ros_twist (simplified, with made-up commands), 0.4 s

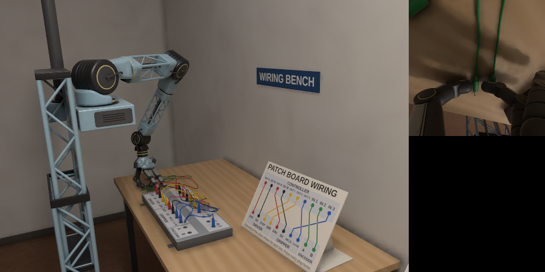R 314 404 10, -6 -20 -98, 51 -85 14, 16, tips 0 -21 158, 30 122 159, 0 19 160, -30 124 157. Base. Camera -149 -1488 765, 39 89 -24, 91 -41 -5

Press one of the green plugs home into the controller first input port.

twist: {linear: {x: 0.000, y: 0.001, z: -0.012}, angular: {x: 0.00, y: 0.00, z: 0.00}}
gripper: {position: 0.015}
thumb: {thumb_x: 0.000, thumb_y: 0.000, thumb_z: 0.000}
index: {index_x: 0.000, index_y: 0.000, index_z: 0.000}
middle: {middle_x: 0.000, middle_y: 0.000, middle_z: 0.000}
ring: {ring_x: 0.000, ring_y: 0.000, ring_z: 0.000}
cmd_vel: {linear: {x: 0.000, y: 0.000}, angular: {z: 0.000}}
